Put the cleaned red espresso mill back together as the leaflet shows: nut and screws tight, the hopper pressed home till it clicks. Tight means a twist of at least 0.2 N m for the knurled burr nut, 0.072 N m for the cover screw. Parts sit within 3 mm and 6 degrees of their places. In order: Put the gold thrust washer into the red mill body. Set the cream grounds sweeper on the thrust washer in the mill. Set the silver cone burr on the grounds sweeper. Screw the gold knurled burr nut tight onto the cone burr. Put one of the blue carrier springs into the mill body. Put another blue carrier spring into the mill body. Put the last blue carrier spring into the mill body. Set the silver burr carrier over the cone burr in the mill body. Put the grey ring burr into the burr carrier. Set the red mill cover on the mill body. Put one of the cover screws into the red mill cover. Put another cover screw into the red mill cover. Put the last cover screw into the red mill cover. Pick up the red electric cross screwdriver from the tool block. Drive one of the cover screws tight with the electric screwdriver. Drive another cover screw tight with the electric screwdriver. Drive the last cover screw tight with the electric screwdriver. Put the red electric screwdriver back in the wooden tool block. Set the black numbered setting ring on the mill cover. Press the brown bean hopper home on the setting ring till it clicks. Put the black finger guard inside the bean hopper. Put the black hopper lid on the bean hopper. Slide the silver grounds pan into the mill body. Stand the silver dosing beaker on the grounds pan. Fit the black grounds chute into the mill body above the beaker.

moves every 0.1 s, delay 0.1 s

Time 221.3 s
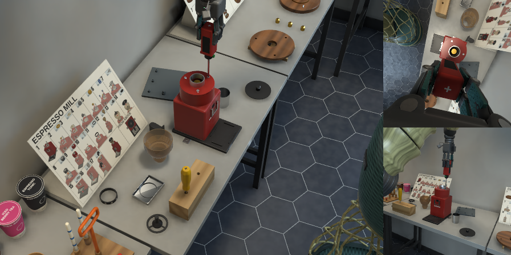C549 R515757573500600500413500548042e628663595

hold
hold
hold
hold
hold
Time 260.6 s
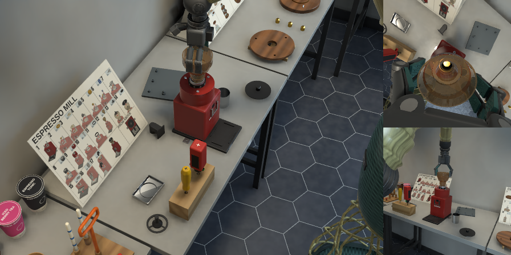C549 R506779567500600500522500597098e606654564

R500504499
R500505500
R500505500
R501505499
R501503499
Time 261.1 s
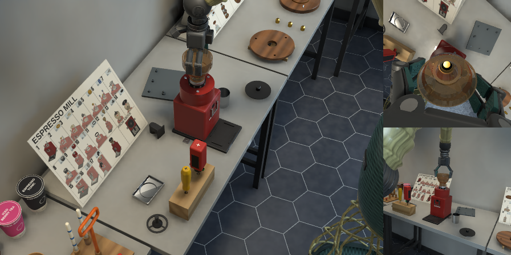C549 R506781566500600500522500597098e605655564

R500499500
R500499500
hold
hold
hold
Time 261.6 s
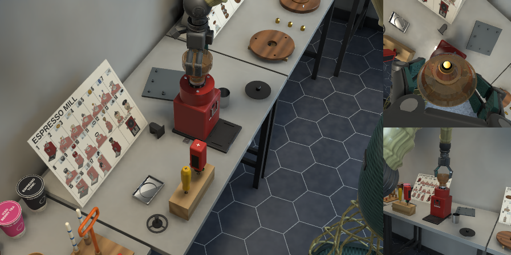C549 R506781566500600500522500597098e605655564

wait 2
R500502500
R500505499
R501508499
R501509500
R500510500
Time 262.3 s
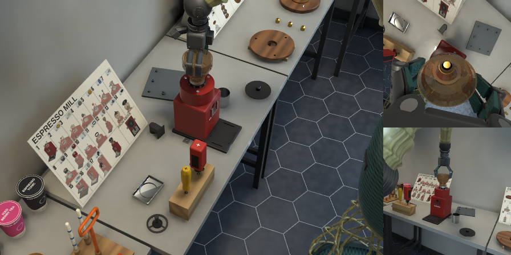C549 R506781566499600501522500597098e605655564

R500511500
hold
hold
R501511500
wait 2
R501511500
hold
R501512500
hold
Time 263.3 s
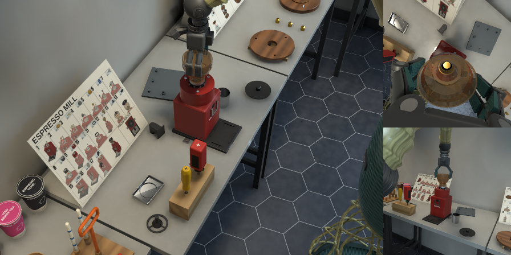C549 R505782566499600501523500597099e605655563

hold
hold
hold
R500499500
hold
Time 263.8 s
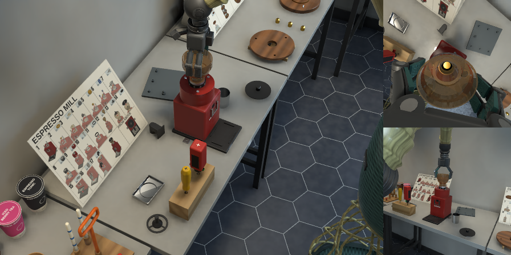C549 R505782566500600500523500597098e605655564

R501498500
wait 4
R501499500500500500500
hold
hold
hold
R501499500500500500510
R501499500500500500508
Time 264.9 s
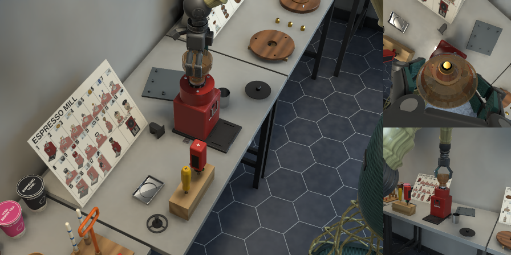C549 R506782566500600500523500597100e605655564

hold
R500500499
hold
hold
hold
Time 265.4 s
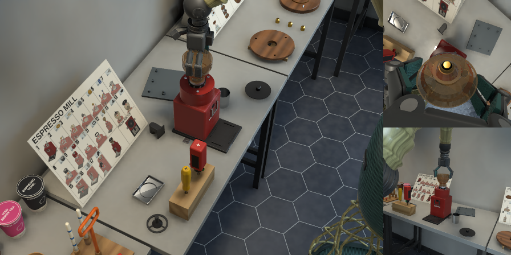C549 R506782566500600500523500597106e605655564

R500493500
R500486500500499500500
R500476499500498500500
R501467499500498500500
R500456497500495500500
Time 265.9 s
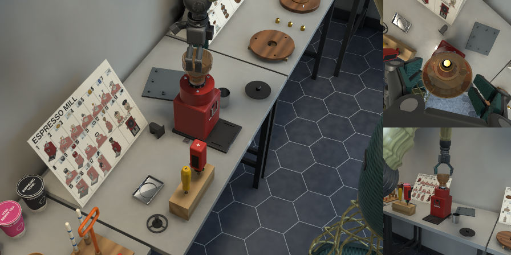C549 R506773566500600500521500598106e609652563

R498450494500492500500
R495450484500490500500e515492498
R492457472500488500460
R487472460500488499460
R484486451500488499460
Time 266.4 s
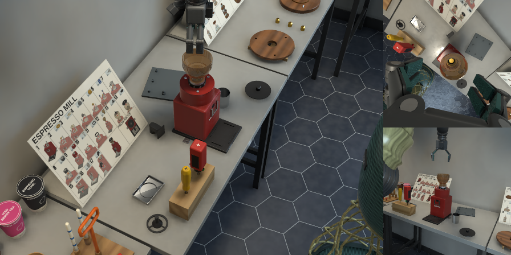C549 R502749555499600500502500600090e615648559

R483501447500489499460
R483510447500491500476
R483517449500491500500e476507481
R484521449499491500500
R485525451499492500500
